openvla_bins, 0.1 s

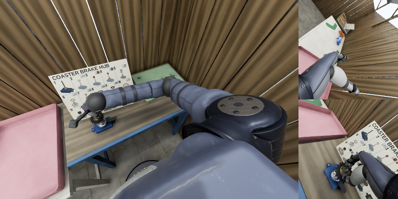R -286 86 591, 0 58 81, -83 -45 32, 30, tips 15 24 124, 24 69 125, 6 69 126, -10 40 66, -21 39 60. L -610 98 150, -60 -69 41, 75 -66 -2, 96, tips 15 12 123, 21 -106 124, 4 -106 125, -13 -107 122, -28 -104 102. Base. Head -36 55. Camera 1517, 0 -58 -82

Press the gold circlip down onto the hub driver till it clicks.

128 129 129 128 128 128 80 128 128 128 128 128 128 128 128 128 128 128 128 128 128 128 128 128 128 128 128 128 255 128 128 128 128 128 128 128 128 128 128 128 128 128 128 128 128 128 128 128 128
